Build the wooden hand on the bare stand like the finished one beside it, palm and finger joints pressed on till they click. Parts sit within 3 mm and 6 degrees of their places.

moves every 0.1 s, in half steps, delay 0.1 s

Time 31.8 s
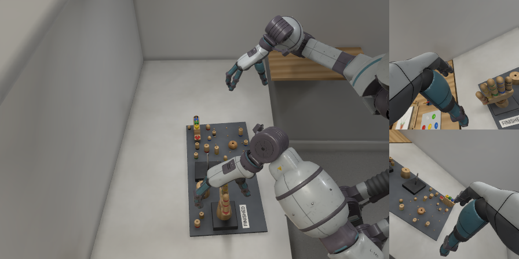C544 R543742558500600499401500486119t521486652i530630654m506630655e615750646 L509733415499600500599500513119t522514652i530370654m506370654e605734345

hold
R500498500 L500498500
R500490500e502488501 L500490500e496504507
R500480500e506476502 L500478500e492504512
R502470501e508466502 L502470501e494494513
R502464501e506460502 L502464501e497484511
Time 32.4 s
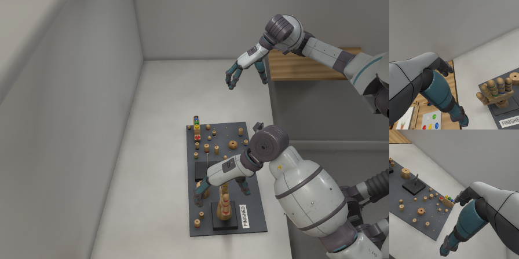C544 R542740558500600500401500486119t521486652i530630654m506630655e615748646 L508731415499600501599501513119t522514652i530370654m506370654e605735347

R500456500e506454502 L502454501e496474513
R500448500e502450499 L500448500e496470513
R500442500499500502500e499450498 L500442500499500502500e494466515
R500446500e497456497 L500446500e494466513
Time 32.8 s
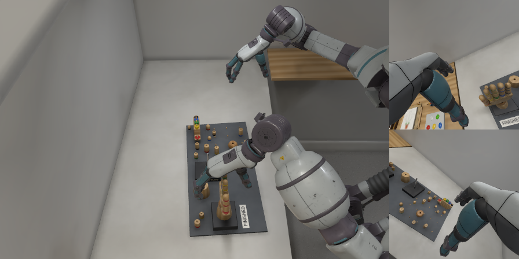C544 R543730558500600499401500486119t521486652i530630654m506630655e616739646 L509721415499600501599501513119t522514652i530370654m506370654e604730349

R500456500e499462498 L500456500e497468511
R500460500e501460498 L499460502e497468510
R500460500e502460499 L499462502e497468510
R500462500e502460499 L500462500e500468508
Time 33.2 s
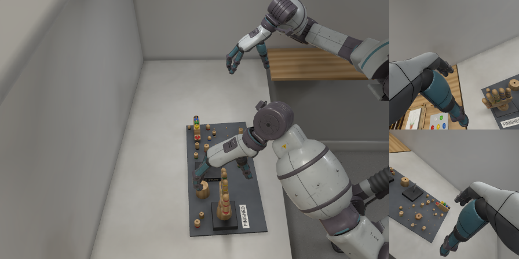C544 R543720558499600499401499486119t521486652i530630654m506630655e615730646 L509711415499600500599501513119t522514652i530370654m506370654e603723352

R500458500e502458499 L500456500e500464508
R500458500e504458499 L500458500e500464506
R500454500e502456499 L500454500e500462508
R500456500e504454499 L500456500e502462507
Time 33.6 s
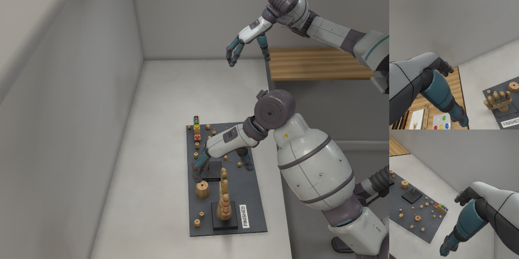C544 R543710558499600499401499486119t521486652i530630654m506630655e616719645 L509701415499600500599501513119t522514652i530370654m506370654e603713354

R502454501e506452500 L500454500e502460507
R502452501e506452500 L502452501e502458507
R500454500e506452500 L502454501e504458507
R500454500e508450500 L502454501e506458508
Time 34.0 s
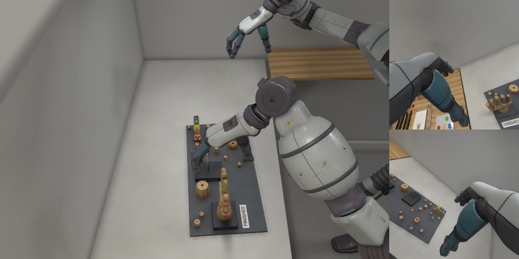C544 R543701558499600499401499486119t521486652i530630654m506630655e617711645 L509692415499600500599501513119t522514652i530370654m506370654e603707355

R500450500499500502500e508448500 L500448500499500502500e506454508
R502452501e510450501 L500452500e506454508
R502456501e508452500 L502456501e508458509
R500458500e511452499 L502458501e508458509
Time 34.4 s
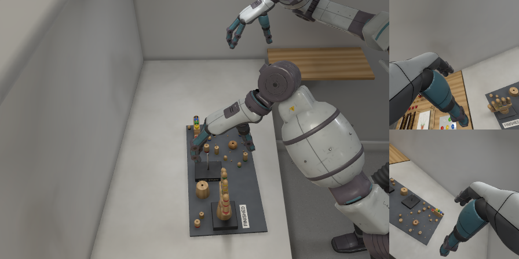C544 R543691558498600499401498486119t521486652i530630654m506630655e618701645 L509682415498600500599502513119t522514652i530370654m506370654e604697357

R501454498e511448499 L500452500e509454511
R501456498e513446500 L500454500e511454512
R500456500e513448500 L501456498e513454512
R502460501e515450498 L500460500e515458513
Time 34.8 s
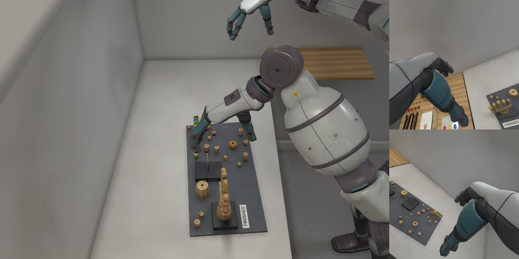C544 R543682558498600499401498486119t521486652i530630654m506630655e620690645 L509672415498600500599502513119t522514652i530370654m506370654e606688359

R502460501e517450499 L500460500e516458515
R500466500e518452497 L499468502e518460518
R498474501500500500500e521454498 L498478499e522466517
R496488501501500498500e518466497 L496492499501500498500e518478518
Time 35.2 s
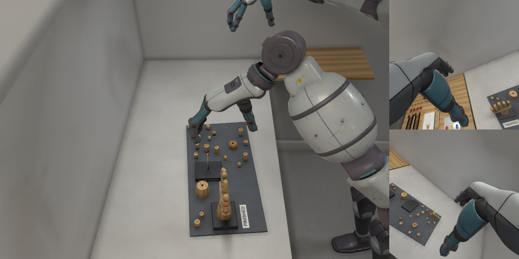C544 R543673558499600499401498486119t521486652i530630654m506630655e624680645 L509664415498600500599502513119t522514652i530370654m506370654e609679362

Re509482498 L496502499e507496517
R496508499501500498500 L496514501499500498500e497510510
R496504499 Le494508505
L498492499
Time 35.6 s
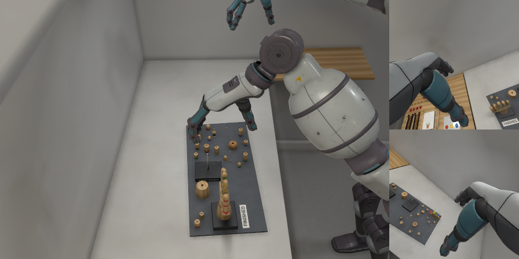C544 R543673558500600500401500486119t521486652i530630654m506630655e626675644 L509665415500600500599500513119t522514652i530370654m506370654e611678365

hold
hold
B502500500
B512500500
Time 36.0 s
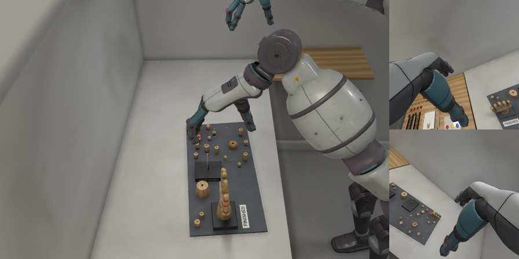C544 R542673558500600500401500486119t521486652i530630654m506630655e626675644 L508664415500600500599500513119t522514652i530370654m506370654e611678366

B528500500
B542500500
B547500500
B543500500
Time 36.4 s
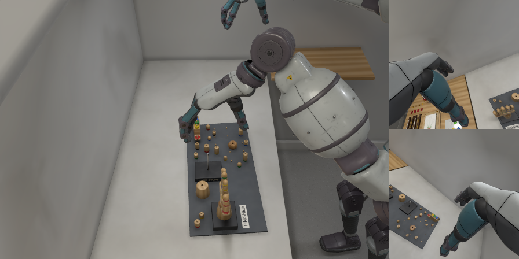C544 R535672557499600500401499486119t521486652i530630654m506630655e616675643 L501663414498600500599502513119t522514652i530370654m506370654e601678364

B529500500
B512500499
hold
hold
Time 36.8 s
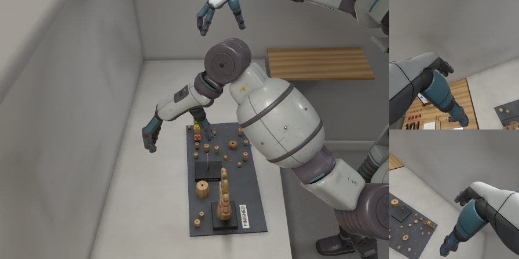C544 R516674555501600500401501486119t521486652i530630654m506630655e602675641 L482666411501600500599499513119t522514652i530370654m506370654e588678363

hold
hold
hold
hold
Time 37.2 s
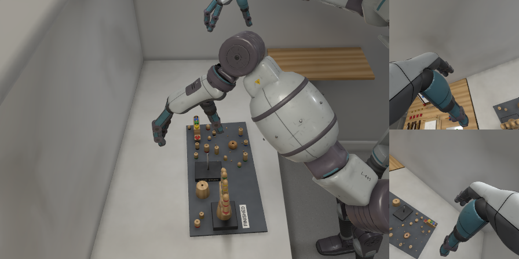C544 R522672556500600500401500486119t521486652i530630654m506630655e604675641 L487664412499600500599501513119t522514652i530370654m506370654e589678363

hold
hold
hold
hold
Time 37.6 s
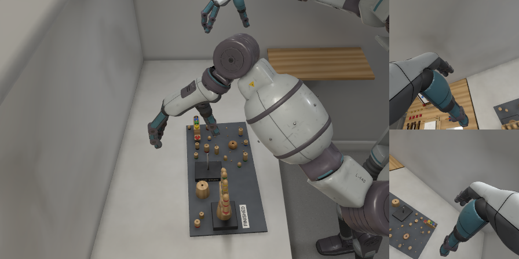C544 R521672555500600500401500486119t521486652i530630654m506630655e604675641 L486664412499600500599501513119t522514652i530370654m506370654e588677363

hold
R496504493496500499500
R501506484492498498500
R504510472489496495500e495502496 L504494501
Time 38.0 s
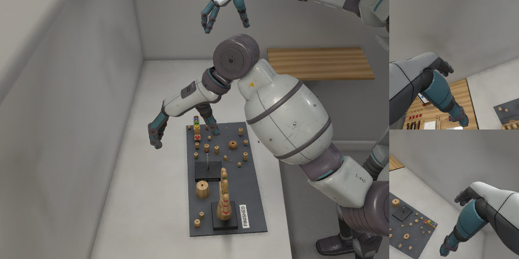C544 R520673555500600499401500486119t521486652i530630654m506630655e604676641 L486664412500600500599500513119t522514652i530370654m506370654e588678363

R505516464486496492500e495502496
R504522453482496490500e495504496
R503528442476496489500e495508496
R505528433471494485500e493510494
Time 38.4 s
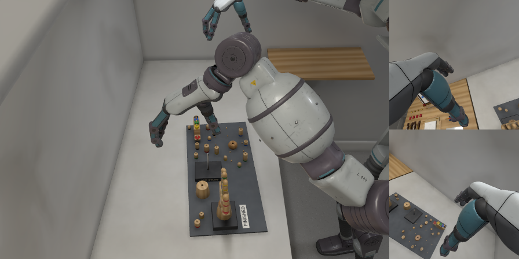C544 R522676547506599489401504483119t521486652i530630654m506630655e603676640 L486663412499600500599501513119t522514652i530370654m506370654e588677363

R510528426466496481500e493512494
R516524419461496478500e493512494
R520528412458498473500e492516491
R522522406453500469500e492516491
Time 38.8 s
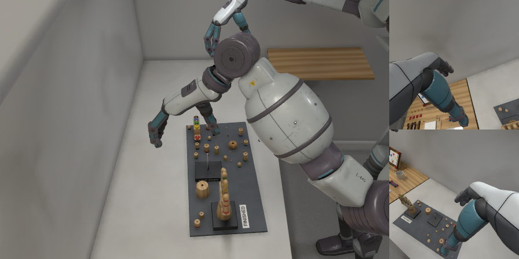C544 R524682531520592467403513478119t521486652i530630654m506630655e601679639 L486664412499600500599501513119t522514652i530370654m506370654e588677363

R520516404450504464500e492516491
R522514404448506457500e493520489
R520502406445510452500e491522489
R515494408445514448500e491522487
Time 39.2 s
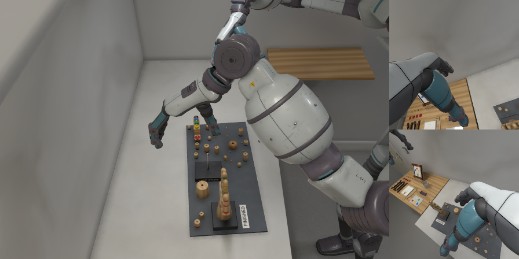C544 R531684507543564436410532472119t521486652i530630654m506630655e597683635 L486664412499600500599501513119t522514652i530370654m506370654e588677363

R507496414442518441500e491526487
R494488421442522437500e493524488
R481490432444524429500e492526485
R465496442446528423500e490528484
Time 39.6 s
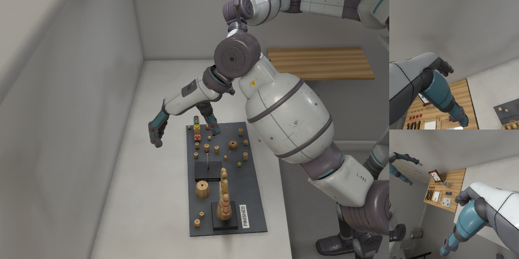C544 R532681490550520416422553466119t521486652i530630654m506630655e596687633 L486663412499600500599501513119t522514652i530370654m506370654e588677363

R447504453447532418500e492528485
R434520464449536414500e492530485
R420532476452540410500e493528483
R412552488455540407500e493528481
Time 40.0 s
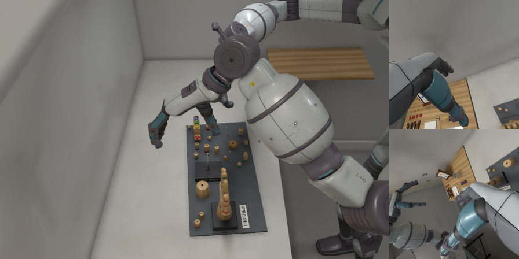C544 R519680479519458411457578454119t521486652i530630654m506630655e593694628 L486664412499600500599501513119t522514652i530370654m506370654e588677363

R406570495457540406500e489528480
R406588501462542405500
R412600503465542406500
R419600505467540409500
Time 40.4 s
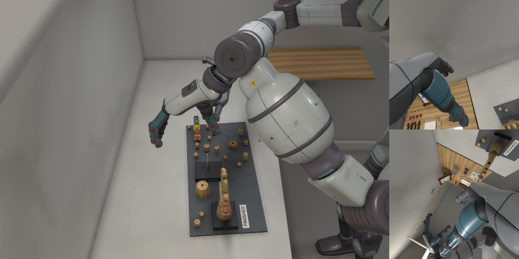C544 R500692479467440427492579439119t521486652i530630654m506630655e591699624 L486664412499600500599501513119t522514652i530370654m506370654e588678363

R430598502468538411500
R442598497469536414500e472506467
R452592494470534418500e469504464
R464590489474532419500e469502464
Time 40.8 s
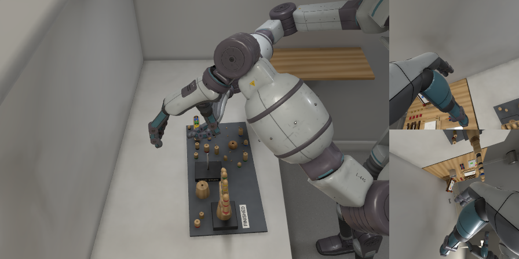C544 R483714480418464454518559421119t521486652i530630654m506630655e586703618 L486664412499600500599501513119t522514652i530370654m506370654e588677363

R472584488475532422500e467500463
R482574484475530424500
R489566486476532426500
R495560488477532429500
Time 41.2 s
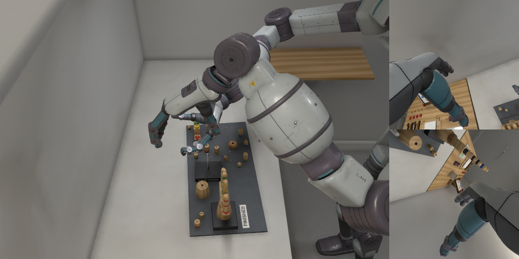C544 R476736478403516481523526406119t521486652i530630654m506630655e579704608 L486664412499600500599501513119t522514652i530370654m506370654e588677363

R499550489479532431500
R503542490478532433500e470484468
R507530490480532435500e469480470
R509520490481532438500e471480471
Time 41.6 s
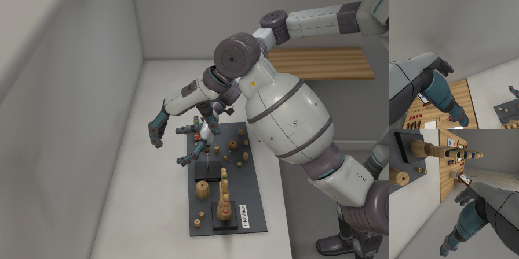C544 R477748477420559496507503400119t521486652i530630654m506630655e573702601 L486664412499600500599501513119t522514652i530370654m506370654e588677363

R514512488482532440500e473482471
R517504486485530445500e477480472
R519500485486528450500e478482475
R521494485487526454500e482482478
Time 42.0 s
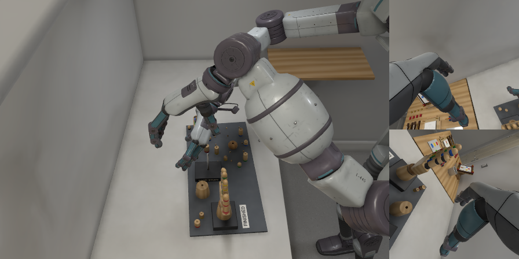C544 R481751475447585503486494401119t521486652i530630654m506630655e569699597 L486664412499600500599501513119t522514652i530370654m506370654e588677363

R520494487490524457500e483486480
R519488487492520462500e485484481
R519490485494518465500e487486481
R518488489494516471500e489488486
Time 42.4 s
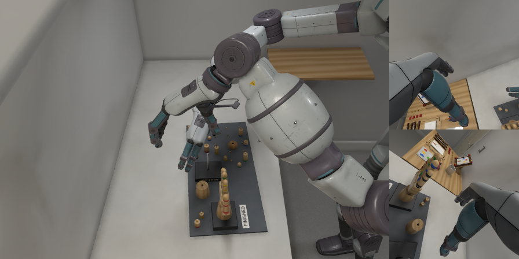C544 R487750472476597503467494406119t521486652i530630654m506630655e565696593 L486664412499600500599501513119t522514652i530370654m506370654e588677363

R516488488495512475500e491490489
R513490491496510480500e493492489
R511490493496508484500
R507492496497506489500
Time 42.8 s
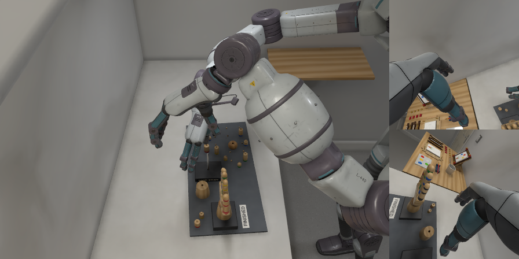C544 R491748470495600501457498410119t521486652i530630654m506630655e563694590 L486664412499600500599501513119t522514652i530370654m506370654e588677363

R505498497
hold
R500498500500500500500
hold
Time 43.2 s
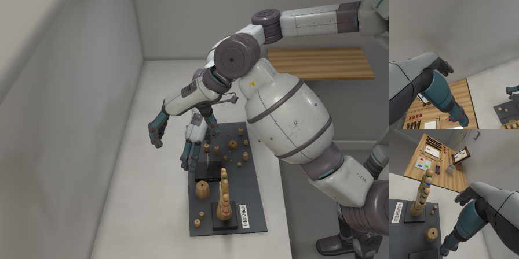C544 R492747469500600500454500411119t521486652i530630654m506630655e563693589 L486664412499600500599501513119t522514652i530370654m506370654e588677363

hold
hold
Ri501500500
Ri502500500m502500500
Ri503500500m503500500
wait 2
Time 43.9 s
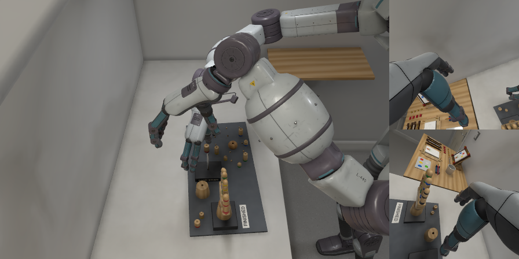C544 R492747469500600500454500411119t521486652i532629654m508630655e563693589 L486664412499600500599501513119t522514652i530370654m506370654e588677363

hold
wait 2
R498528499500498500500t500503501i501494501m500497500
R498560499500496500500t500506501i501490501m500493500
R500590500501494498500t500509501i500489500m500490500
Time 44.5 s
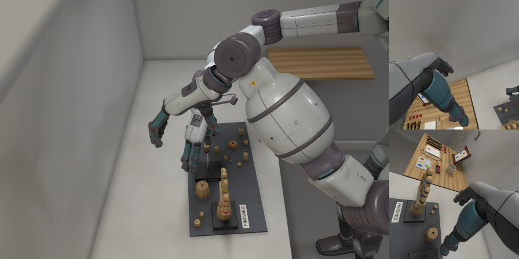C544 R492751469500600500455500411119t522488652i534625655m509628654e563694589 L486663412499600500599501513119t522514652i530370654m506370654e588677363

R500600500502492501500t500510501i500490500m500489500e508538488
R500606500502492501500t500510500i500490500m500489500e509540484
R500604500500492500500t500511500i500490500m500490500e510542482
R499588502500494500500t500510500i500490500m500490500
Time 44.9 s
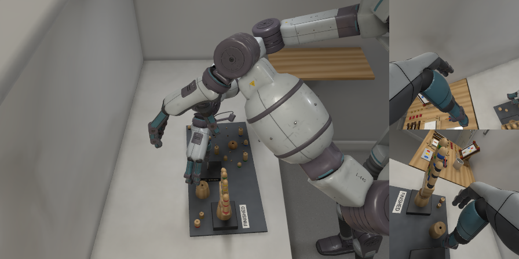C544 R492772469501600501460501408091t522501654i534611655m509614654e565702586 L486664412499600500599501513119t522514652i530370654m506370654e588677363

R499564502t500510500i500495500m500489500
R500534500t500509500i500495500m500495500
Rt500503500m500495500
Rt500502500i500497500
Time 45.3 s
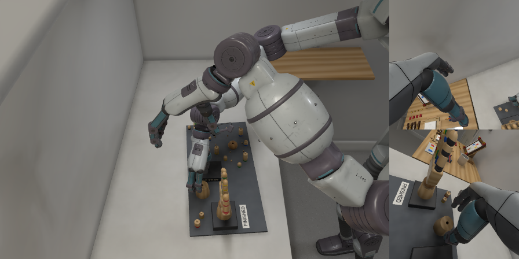C544 R492783469500600500462501408070t522513653i534603655m509604654e566709583 L486664412499600500599501513119t522514652i530370654m506370654e588677363

Rt500501500
R502504501t500499500i500499500
R503514503t500503500i500496500m501496500
R507526504t500504500i500495500m501495500
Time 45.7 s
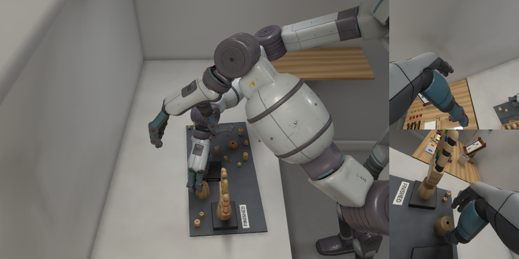C544 R492784469500600500462501408067t522513654i533600655m509601655e567709583 L486664412499600500599501513119t522514652i530370654m506370654e588677363

R505536504i500495500m500495500
R502538501t500504500i500495500m500495500
R500538500t499504500i500495500m500495500
R500536500t499504500i500495500m500495500
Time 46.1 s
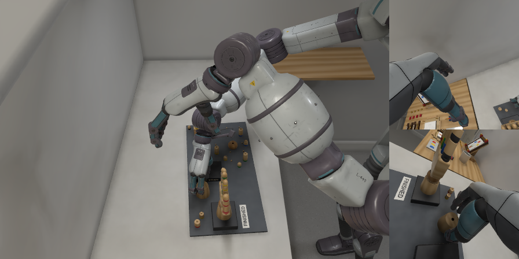C544 R493792470501600500462501408054t522519654i533593655m509594655e568713582 L486664412499600500599501513119t522514652i530370654m506370654e588677363

R500526500t500504500i500495500m500495500
R501512498t500505500i500495500m500495500
R500506500t500505500i500501500m500495500
Rt500501500i500502500m500495500
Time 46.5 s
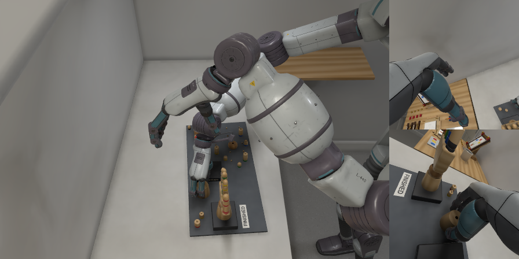C544 R493795470500600500462501408046t521523654i534589655m509588655e569715581 L486664412499600500599501513119t522514652i530370654m506370654e588677363

Rt501509499i500495499m500496499
Rt501519496i499489498m499492497
R500496500t502527493i499486497m499488495
R501472502t502526494e495482511
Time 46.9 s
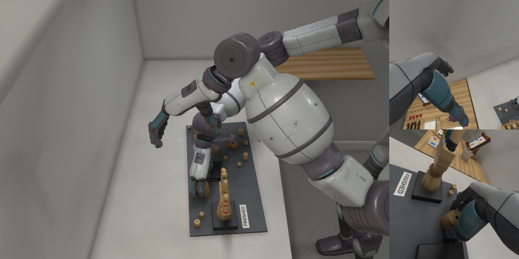C544 R493796470500600500462501408042t521525653i534588654m509587654e569715581 L486664412499600500599501513119t522514652i530370654m506370654e588677363

R501444504t502526494i498486497m500487496e492468521
R502416513500502500500e494458534
R508406528500506500500e501458546
R512404545498506499500e509456561
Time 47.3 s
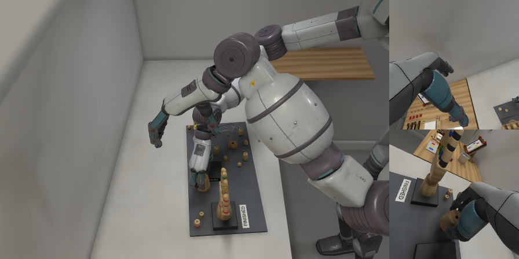C544 R494783472500600501461501408042t522525653i534588654m509587654e568710585 L486664412499600500599501513119t522514652i530370654m506370654e588677363

R514408556498506499500
R517420568501506498500
R518430572501506498500
R517448570
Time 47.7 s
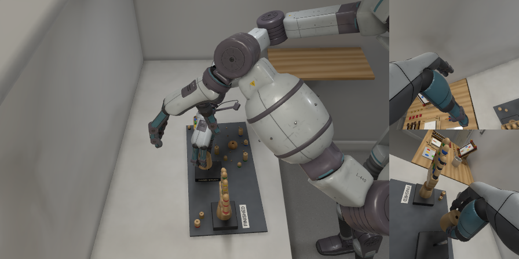C544 R497765484500600500456500410042t522525653i533588654m509587654e571701599 L486664412499600500599501513119t522514652i530370654m506370654e588677363

R517472563501502498500
R511504541501502498500
R504524516e509502511
R499524502
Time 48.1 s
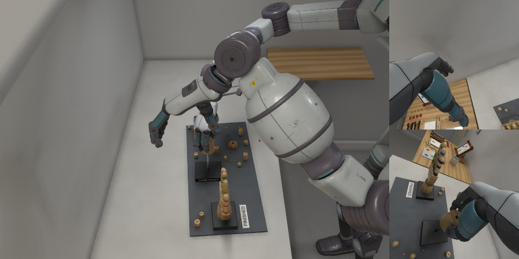C544 R500761495500600500455500411042t522525653i533588654m509587654e576697610 L486664412499600500599501513119t522514652i530370654m506370654e588677363

hold
hold
hold
hold
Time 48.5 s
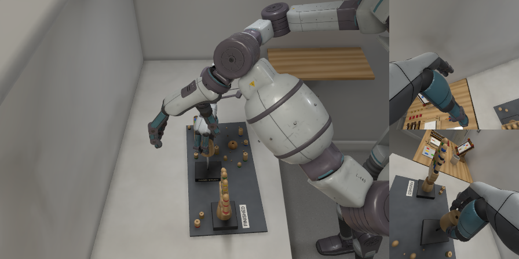C544 R499763495500600500455500411042t522525653i533588654m509587654e577698610 L486664412499600500599501513119t522514652i530370654m506370654e588677363

R501502498
R499506498499500496500
R499510498
R498510499
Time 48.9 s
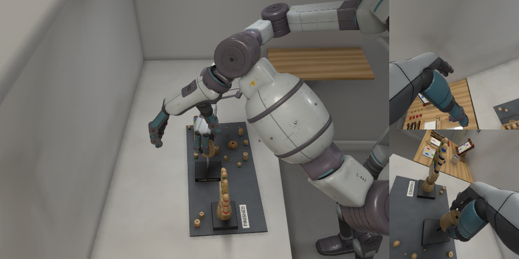C544 R500764495502600500455501411042t522525653i533588654m509587654e576698609 L486664412499600500599501513119t522514652i530370654m506370654e588677363

R500512500
R502510501
R502510501
R500510500
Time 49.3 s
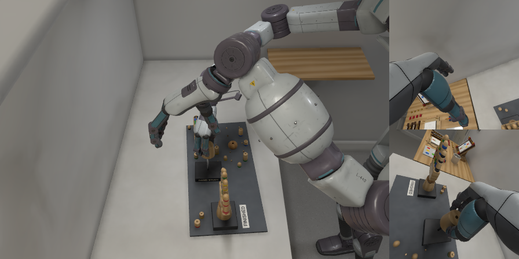C544 R500766495502600500455501411042t522525653i533588654m509587654e576699608 L486664412499600500599501513119t522514652i530370654m506370654e588677363

hold
hold
R500498500
hold
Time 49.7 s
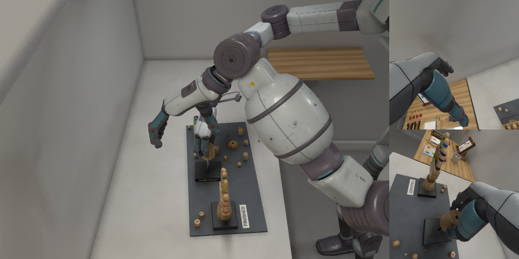C544 R499768495502600500455501411042t522525653i533588654m509587654e577700608 L486664412499600500599501513119t522514652i530370654m506370654e588677363

R500504500
R500520500
R500540500
R500550500
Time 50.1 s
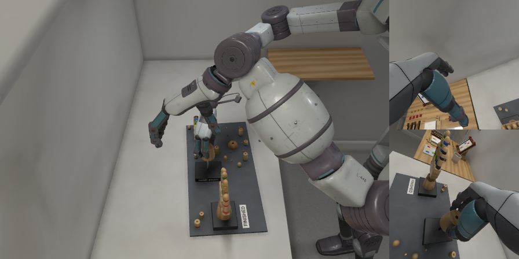C544 R499770495502600500455501411042t522525653i533588654m509587654e577700608 L486664412499600500599501513119t522514652i530370654m506370654e588677363

R500552500
R500548500e502516492
R500550500e502514492
R500550500
